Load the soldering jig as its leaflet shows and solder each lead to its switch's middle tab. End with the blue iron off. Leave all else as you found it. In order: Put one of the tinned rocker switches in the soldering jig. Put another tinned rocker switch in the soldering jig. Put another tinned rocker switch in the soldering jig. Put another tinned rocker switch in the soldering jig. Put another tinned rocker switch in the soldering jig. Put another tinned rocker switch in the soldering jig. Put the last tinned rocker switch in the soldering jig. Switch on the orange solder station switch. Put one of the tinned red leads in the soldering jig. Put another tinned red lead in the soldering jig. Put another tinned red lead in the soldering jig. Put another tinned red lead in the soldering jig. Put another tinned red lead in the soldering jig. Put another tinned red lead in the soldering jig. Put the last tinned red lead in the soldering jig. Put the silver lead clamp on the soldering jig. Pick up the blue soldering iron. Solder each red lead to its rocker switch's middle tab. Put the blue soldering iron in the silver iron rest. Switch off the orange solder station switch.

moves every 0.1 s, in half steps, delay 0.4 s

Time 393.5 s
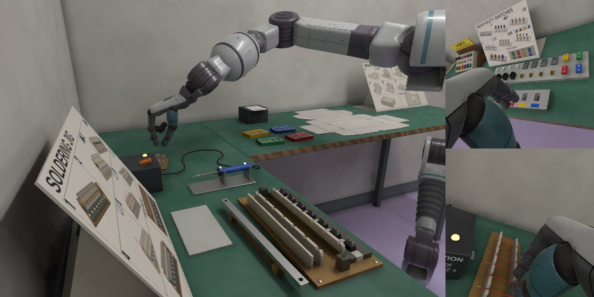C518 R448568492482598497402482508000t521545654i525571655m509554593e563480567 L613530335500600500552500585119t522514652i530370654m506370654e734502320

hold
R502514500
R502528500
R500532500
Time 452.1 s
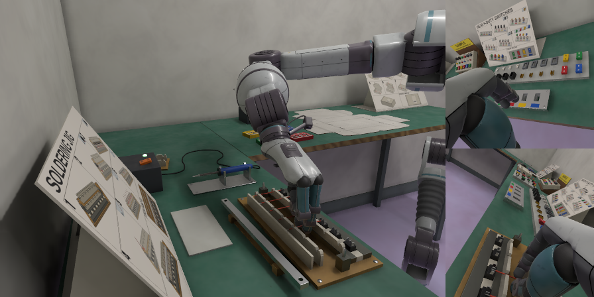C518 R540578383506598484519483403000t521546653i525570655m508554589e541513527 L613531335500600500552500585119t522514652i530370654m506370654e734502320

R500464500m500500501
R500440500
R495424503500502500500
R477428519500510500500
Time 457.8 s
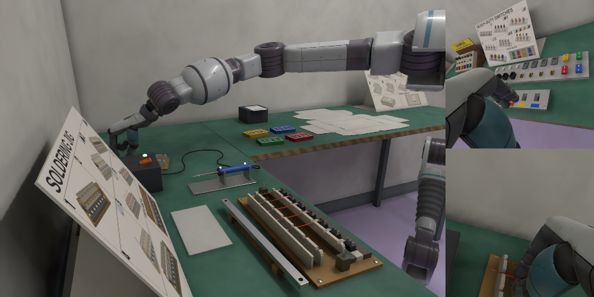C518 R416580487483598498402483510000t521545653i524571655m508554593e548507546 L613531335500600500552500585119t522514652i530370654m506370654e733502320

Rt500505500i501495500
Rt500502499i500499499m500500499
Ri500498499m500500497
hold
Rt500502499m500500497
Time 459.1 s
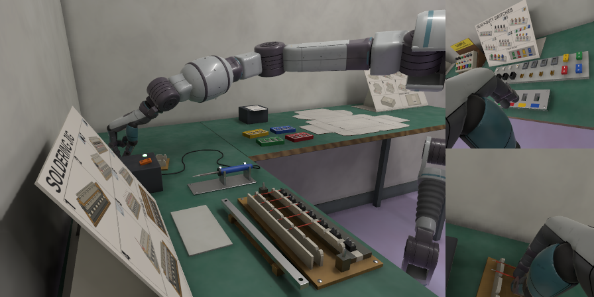C518 R416576487482598498402483510000t521549653i525568655m509554589e548506547 L613531335500600500552500585119t522514652i530370654m506370654e734502320

R576476445500472500500e523486540 Le500500502
R585486439500468498500
R596488431500464498500
R596492432500466498500
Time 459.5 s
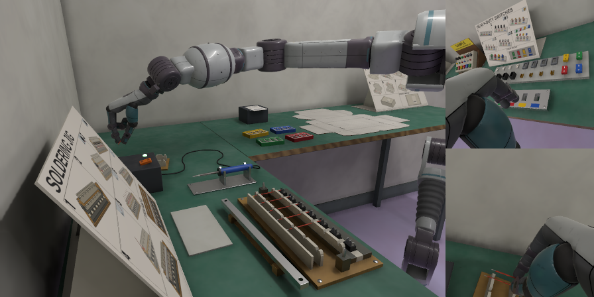C518 R420560485482598497402482506000t521549653i525568655m509554589e550502551 L613531335500600500552500585119t522514652i530370654m506370654e733502320

R589492436500468498500
R587494437500468498500
R586494435500466498500
R586496433499466496500
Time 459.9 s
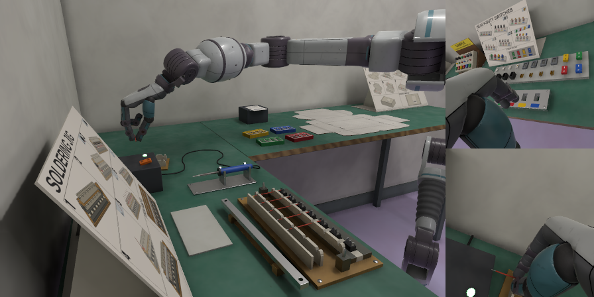C518 R437556472483598494403482484000t521549653i525568655m509554589e555499560 L613531335500600500552500585119t522514652i530370654m506370654e734502320

R583500429499466496500
R581504428500466498500
R580506426498464498500e494510493
R580506426498464498500
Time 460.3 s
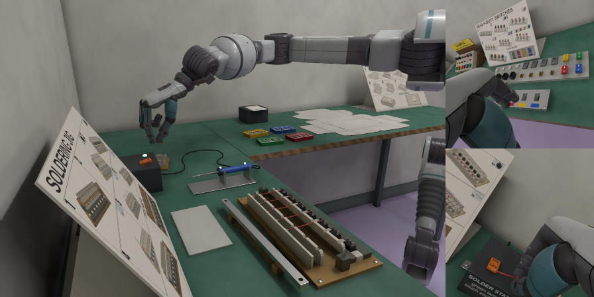C518 R457553457484598490411482459000t521549653i525568655m509554589e559497565 L613531335500600500552500585119t522514652i530370654m506370654e733502320

R578506424500464498500
R578506424500464498500
R580506424500466498500
R580506424500466498500
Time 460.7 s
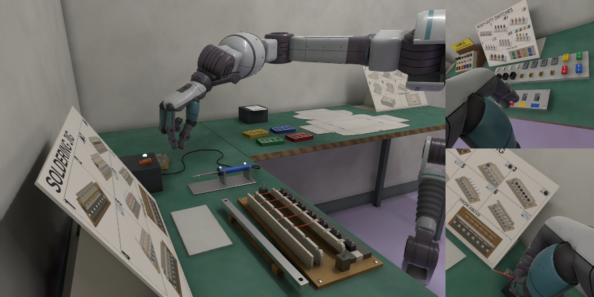C518 R473554443487598488422482440000t521549653i525568655m509554589e559497565 L613531335500600500552500585119t522514652i530370654m506370654e733502320

R580506424500464498500
R578506426500464498500
R578506426500466498500
R578506424500466498500
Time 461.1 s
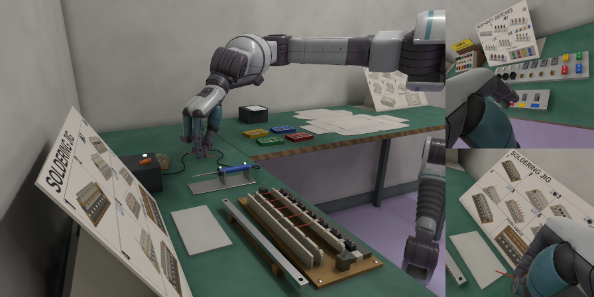C518 R490555427491598485439483422000t521549653i525568655m509554589e556499560 L613530335500600500552500585119t522514652i530370654m506370654e733502320

R578506424500466498500
R578504426500466498500
R578504426498466498500e473514442
R578506426500466498500e474512436
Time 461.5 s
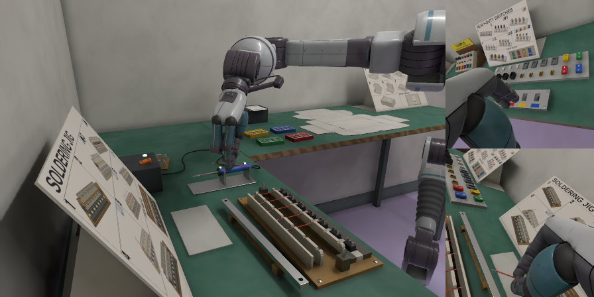C518 R507556411495599483461483409000t521549653i525568655m509554589e551502553 L613530335500600500552500585119t522514652i530370654m506370654e733502320

R576504425500466500500e475516432
R573506429500466500500e478524427
R566506437500470498500e482520436
R551516452500478498500
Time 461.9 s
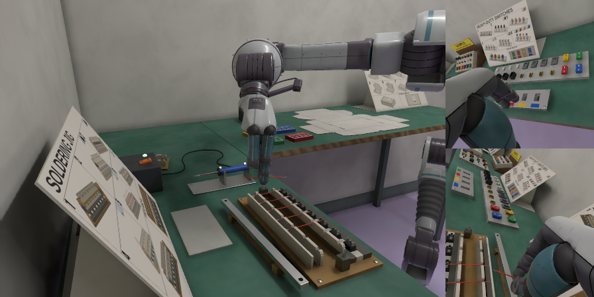C518 R524557394500599483485483403000t521549653i525568655m509554589e545506541 L613531335500600500552500585119t522514652i530370654m506370654e733502320

R536530468500484500500
R517544484
R507556494
R500552500
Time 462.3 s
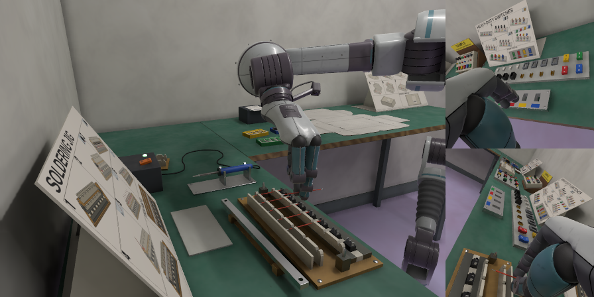C518 R539558379504599484509483402000t521549653i525568655m509554589e540510526 L613530335500600500552500585119t522514652i530370654m506370654e733502320

R500540500
R500522500
hold
R500500500
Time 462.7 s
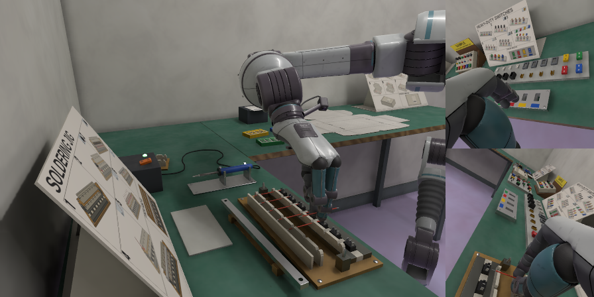C518 R544567374506599484516483403000t521549653i525568655m509554589e539513521 L613530335500600500552500585119t522514652i530370654m506370654e733502320

hold
R500502500500498500500
R500508500
R500514500500496500500
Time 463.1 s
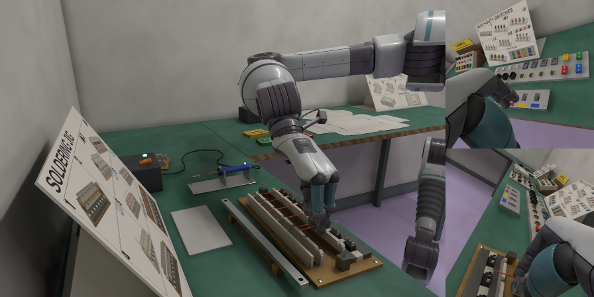C518 R544573374506599484516483403000t521549653i525568655m509554589e539515521 L613531335500600500552500585119t522514652i530370654m506370654e733502320

R500516500
R500514500500498500500
R500512500
R498510500
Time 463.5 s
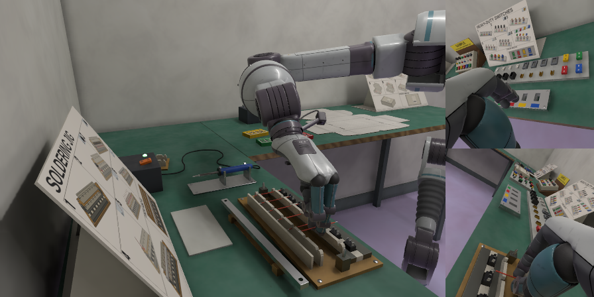C518 R544574374506599484518483403000t521549653i525568655m509554589e539515520 L613531335500600500552500585119t522514652i530370654m506370654e733502320

R498508498
R498508498
R500506498
hold
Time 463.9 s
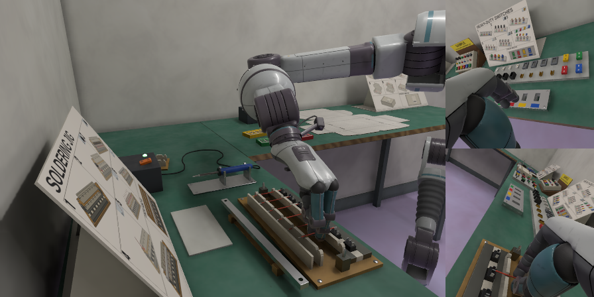C518 R544577374506599484519483403000t521549653i525568655m509554589e539516520 L613531335500600500552500585119t522514652i530370654m506370654e733502320

hold
hold
Rt500501500i500499500
Rt500499500i500499500
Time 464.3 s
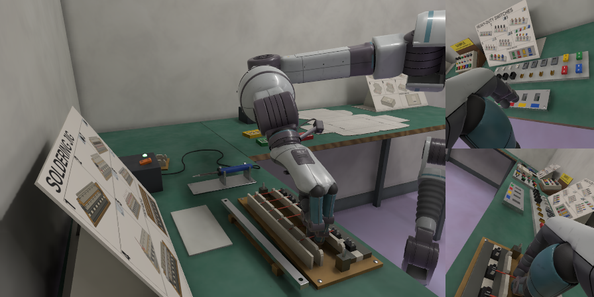C518 R544578374506599484519483403000t521549653i525568655m509554589e539517519 L613531335500600500552500585119t522514652i530370654m506370654e733502320

Ri500501500
Rt500499500
Rt500499500i500502500
Rt500498500i500502500
Rt500495500i499505500m500500501
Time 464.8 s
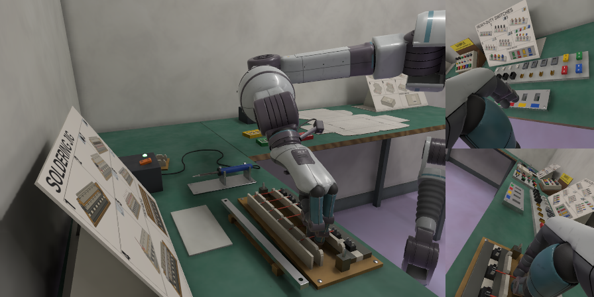C518 R544578374506599484519483403000t521548653i525569655m509554589e539517519 L613531335500600500552500585119t522514652i530370654m506370654e733502320

Rt500495500m500500502
Rm500500503
hold
R500490500t501499500m500500502
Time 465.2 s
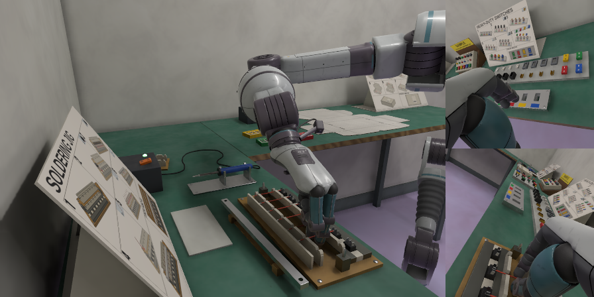C518 R544578374506599484519483403000t521547653i525571655m509554589e539517519 L613531335500600500552500585119t522514652i530370654m506370654e733502320

R500474500
R500450500
R500428500e498476502
R488422511500504500500
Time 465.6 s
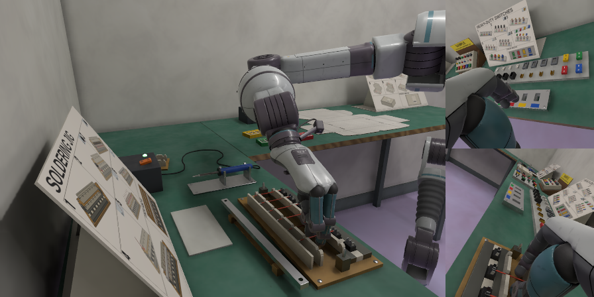C518 R544578374506599484519483403002t521542653i524574655m509554592e539517519 L613531335500600500552500585119t522514652i530370654m506370654e733502320

R469436529500512500500
R447460548500522500500
R429476562500530500500
R421490572500532498500
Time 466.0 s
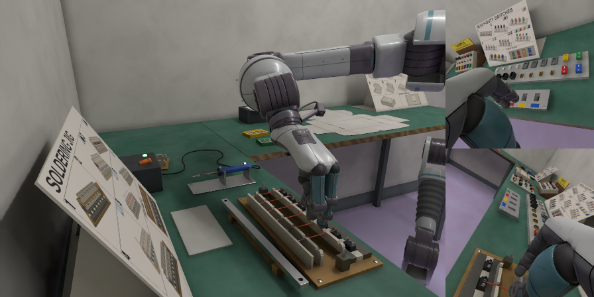C518 R543566374506598484518483403002t522542653i524575655m509554593e539514520 L613530335500600500552500585119t522514652i530370654m506370654e733502320

R422494574500532500500
R421494572500534500500
R421496572500534500500
R421496572500534500500
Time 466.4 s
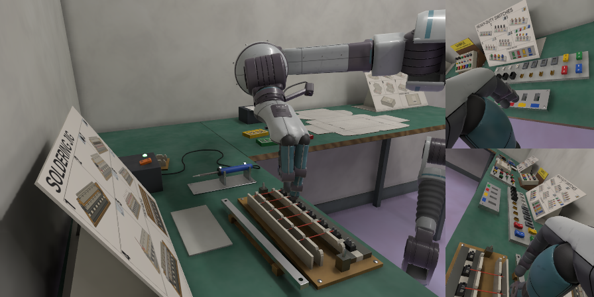C518 R531558385503599483501483401002t522542653i524575655m509554593e542509530 L613531335500600500552500585119t522514652i530370654m506370654e734502320

R421496572500532502500
R421496572500532502500
R419494570500534502500
R419494570500534500500
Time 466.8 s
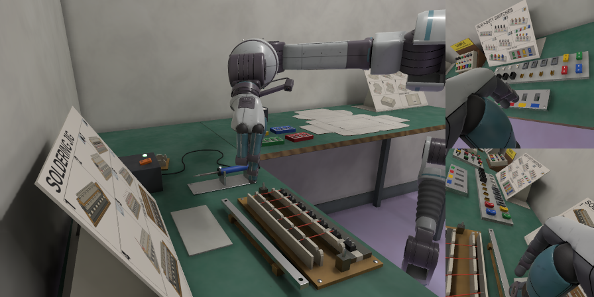C518 R514557401500598482477483404002t522542653i524575655m509554593e547505544 L613531335500600500552500585119t522514652i530370654m506370654e734502320

R421496572500534500500e517492533
R421496572500534502500e516496529
R421496572500534502500
R421496570500532502500
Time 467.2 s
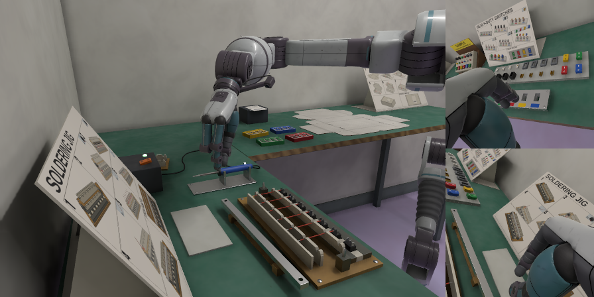C518 R497556417495598483454483413002t522542653i524575655m509554593e552501554 L613530335500600500552500585119t522514652i530370654m506370654e734502320

R421498572502532500500
R421496570502534500500
R421494570500534502500
R418496569500534502500
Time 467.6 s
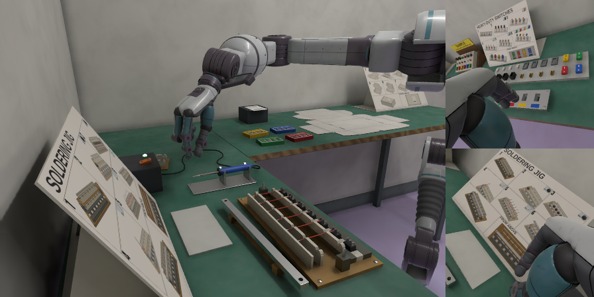C518 R480555433491598484434482427002t522542653i524575655m509554593e556499561 L613530335500600500552500585119t522514652i530370654m506370654e733502320

R417500569502534502500
R416504565502532502500e492512491
R415506563500532502500
R413506562500532502500
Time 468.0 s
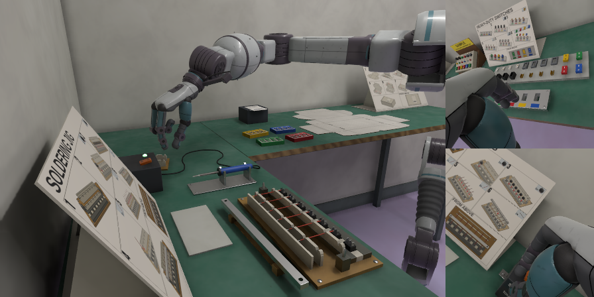C518 R463554448488598487418483445002t522542653i524575655m509554593e558497563 L613531335500600500552500585119t522514652i530370654m506370654e733502320

R412510560500532502500
R412510558500532502500
R412512558502530502500
R412510560502530502500
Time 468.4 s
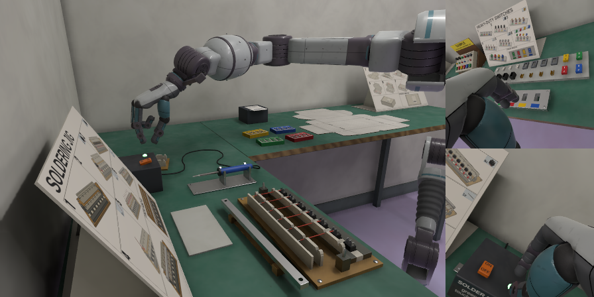C518 R445555463486598490407483467002t522542653i524575655m509554593e557499562 L613530335500600500552500585119t522514652i530370654m506370654e734502320

R414510557500530502500
R425516549500528502500
R439526540502522502500
R458542525502514502500
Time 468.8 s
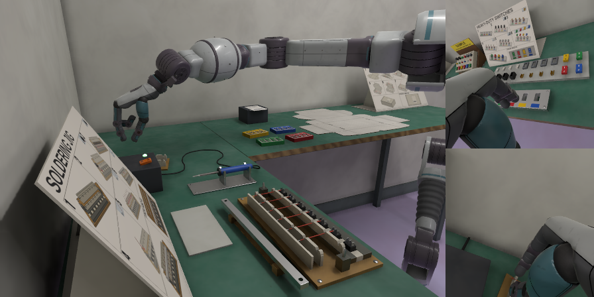C518 R424557478484599494402484491002t522542653i524575655m509554593e551502553 L613531335500600500552500585119t522514652i530370654m506370654e733502320

R478560511502508502500
R493562504
R498552498500502502500
R500532500
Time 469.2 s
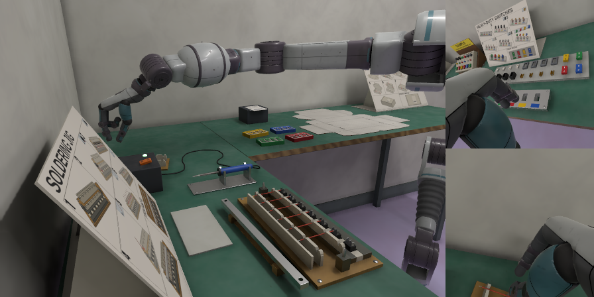C518 R412561487484599497402484507002t522542653i524575655m509554593e547504546 L613531335500600500552500585119t522514652i530370654m506370654e733502320

R500514500500500502500
R500502500
hold
hold
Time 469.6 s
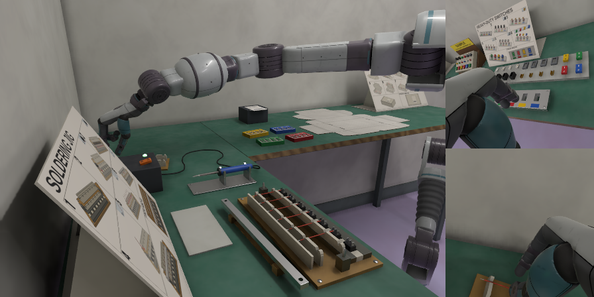C518 R410573488483599498402483509002t522542653i524575655m509554593e546508542 L613531335500600500552500585119t522514652i530370654m506370654e733502320

Rt500503500i501496500
Rt500502499i501497499m500500499
Rt500502500m500500498
Ri500499500m500500501
Ri500499500m500500501
Rm500500499
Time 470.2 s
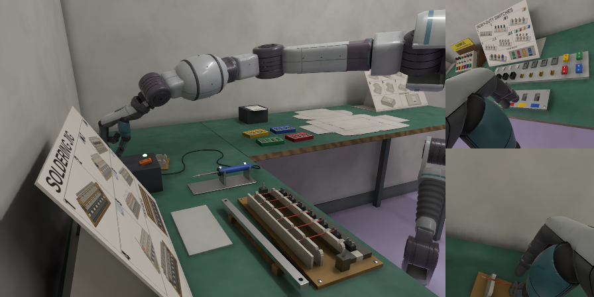C518 R410573488482598498402483509001t522542653i524574655m509554593e546508542 L613531335500600500552500585119t522514652i530370654m506370654e733502320

Ri499500500m500500501
Rt500501500i500499500m500500499
R500506500m500500499
R500520500t500502500m500500497
R500530498t500501500i500501500m500500501
R500532498t500501500i500499500m500499500
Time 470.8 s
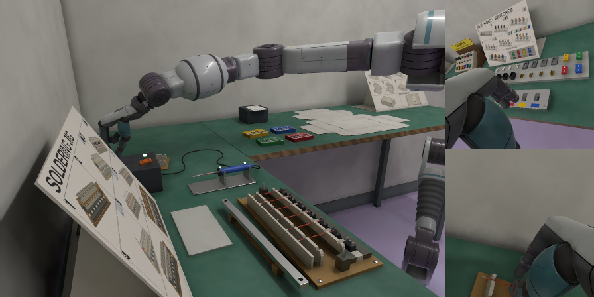C518 R410573488482598498402483509000t522544653i524571655m509554592e546508542 L613531335500600500552500585119t522514652i530370654m506370654e733502320

R500522500t500499500i500501500m500500502
hold
hold
hold
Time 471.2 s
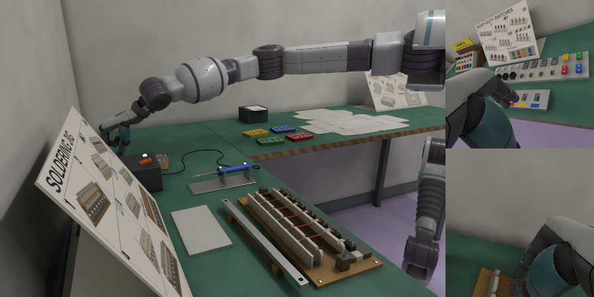C518 R410578488482598498402483509000t522546653i525570654m509554591e546509541 L613531335500600500552500585119t522514652i530370654m506370654e733502320

hold
Rt500503500i500499500
Rt500504500i500497501
hold
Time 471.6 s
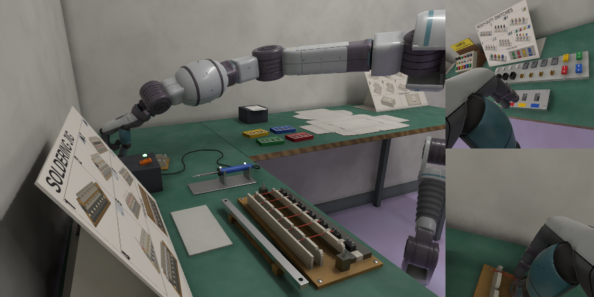C518 R410580488482598498402483509000t522545653i525571654m509554592e545509541 L613530335500600500552500585119t522514652i530370654m506370654e733502320

Rt499504500i500496500
Rt499500500
Rt500501499m500500498
Rt501503499i501496499m500500497
Rm500500497
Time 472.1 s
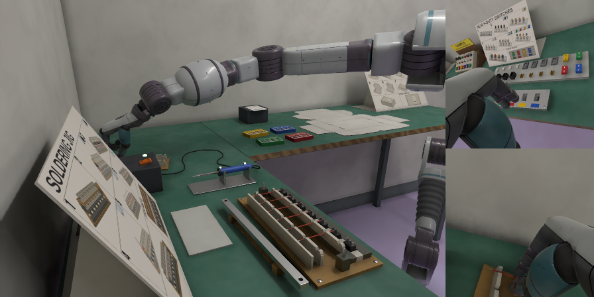C518 R410580488482598498402483509000t522548653i524569656m509554592e545509541 L613531335500600500552500585119t522514652i530370654m506370654e733502320

R500492500m500500498
R500474500t500502500m500500498
R500448500i500497499
R500422500
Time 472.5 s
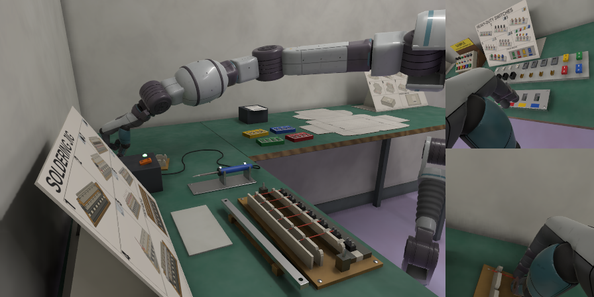C518 R410580488482598498402483509000t522549653i525568655m509554590e545509541 L613531335500600500552500585119t522514652i530370654m506370654e733502320

R509416496500498500500
R524428487500492500500
R542448468500484500500
R567470451498478500500
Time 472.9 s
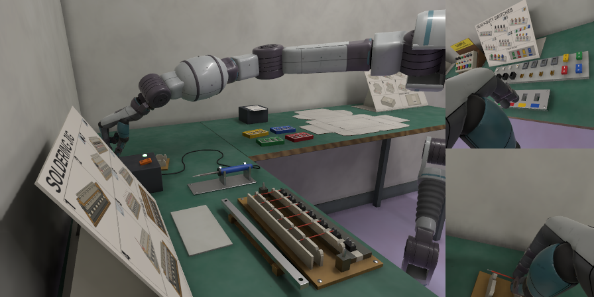C518 R410572488482598498402483509000t521548654i525567655m509554588e546508542 L613531335500600500552500585119t522514652i530370654m506370654e733502320

R583484439498472500500
R589490436498470498500
R588490434498470498500e521488541
R589492436498468498500e520492537
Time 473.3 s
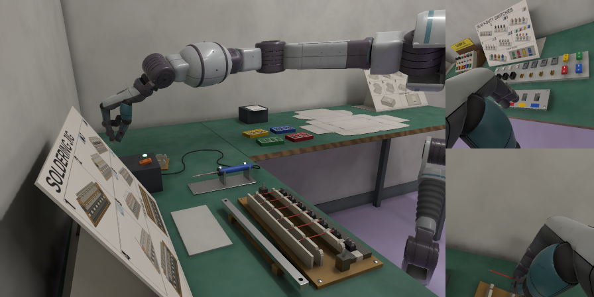C518 R416558483482598497402482501000t521548654i525567655m509554588e548504547 L613531335500600500552500585119t522514652i530370654m506370654e733502320

R588492434496468499500e519494533
R586492435496470499500
R586496433498470498500
R585498431498468498500
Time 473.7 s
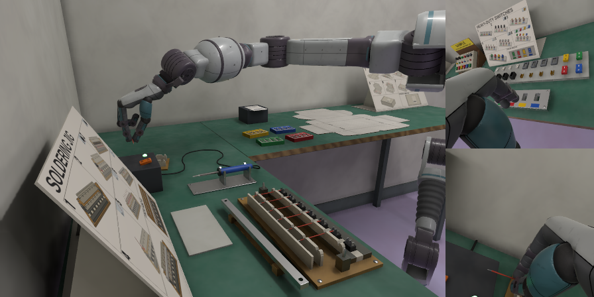C518 R435555469482598492404481481000t521548654i525567655m509554588e553500557 L613531335500600500552500585119t522514652i530370654m506370654e733502320

R583502429498466498500
R583504427498466498500
R580504426498468498500
R580504424496468499500
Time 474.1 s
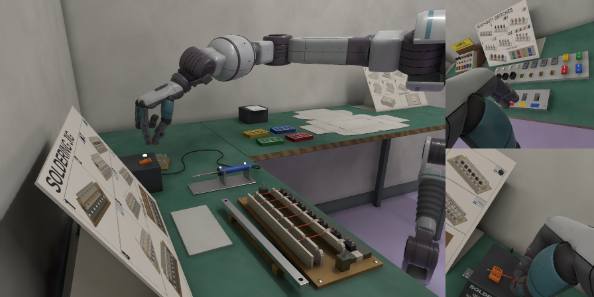C518 R453553455483598487411479460000t521548654i525567655m509554588e557498562 L613531335500600500552500585119t522514652i530370654m506370654e733502320

R580506424496468499500
R580508424498466498500
R578506424498466500500
R578506424498468500500
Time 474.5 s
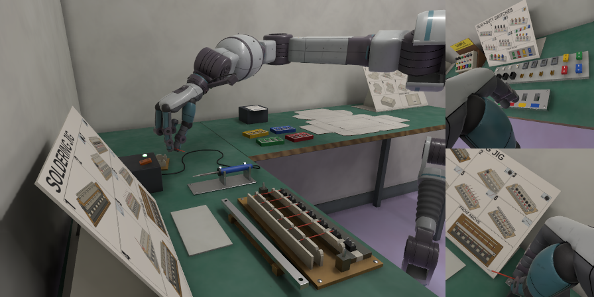C518 R470554439487598482423479440000t521548654i525567655m509554588e557497563 L613530335500600500552500585119t522514652i530370654m506370654e733502320

R580506424498468498500
R580506424498468498500
R578504424496468499500
R578506424496468501500
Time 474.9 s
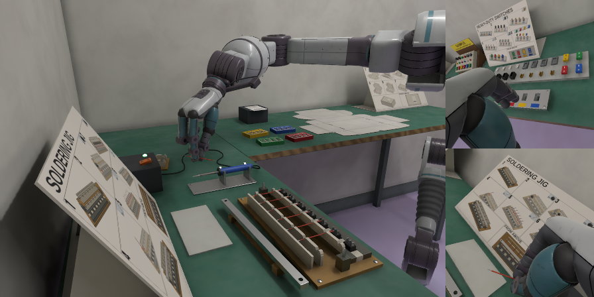C518 R487555423490597479439477424000t521548654i525567655m509554588e555499559 L613531335500600500552500585119t522514652i530370654m506370654e733502320

R578506424498468500500
R578506424498466500500
R578504424498466498500e476516446 Le498500500
R576506426498468498500e477516441
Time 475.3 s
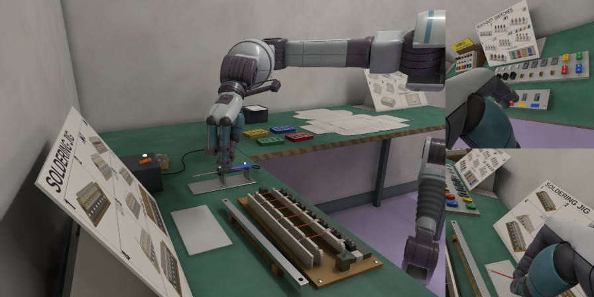C518 R504556406496597475459476412000t521548654i525567655m509554588e551502552 L613531335500600500552500585119t522514652i530370654m506370654e733502320

R578502424498468500500e476514436
R580508424498468500500
R574502425498470500500
R571504432498472500500
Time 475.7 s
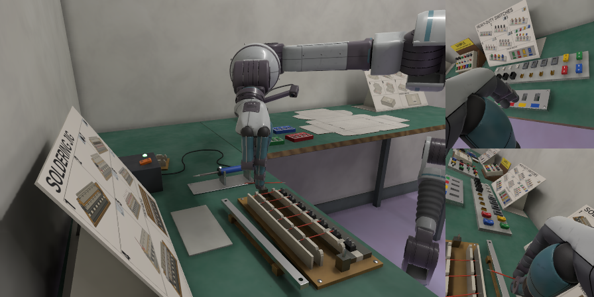C518 R521557390501597474481475405000t521548654i525567655m509554588e546506542 L613531335500600500552500585119t522514652i530370654m506370654e733502320

R559512442498476500500
R544522458498482500500
R527534474498488498500
R512550489
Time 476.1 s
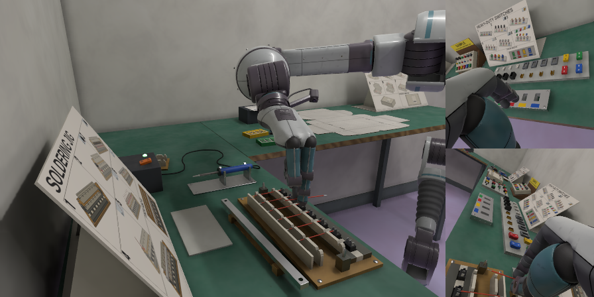C518 R537558373506596474504474404000t521548654i525567655m509554588e541510527 L613530335500600500552500585119t522514652i530370654m506370654e733502320

R503556497500498500500
R500548500
R500532500e500500500
Re500496500
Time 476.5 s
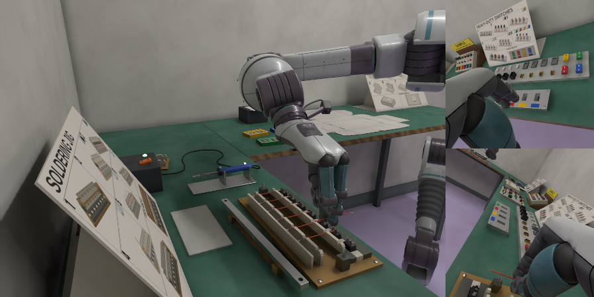C518 R546565365510596474516473405000t521548654i525567655m509554588e539516516 L613531335500600500552500585119t522514652i530370654m506370654e733502320

hold
hold
hold
R500506500
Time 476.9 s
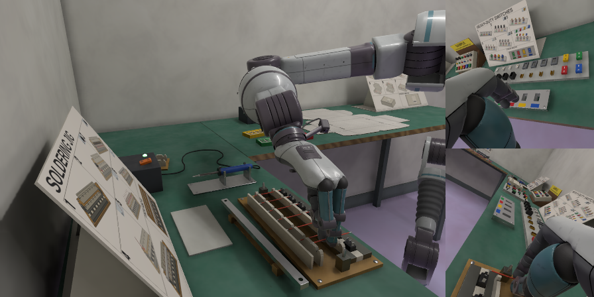C518 R546573365510596474516473405000t521548654i525567655m509554588e539517516 L613531335500600500552500585119t522514652i530370654m506370654e733502320

R502512500500498500500
R502516500
R500514500500498500500
R498512500
R498510500
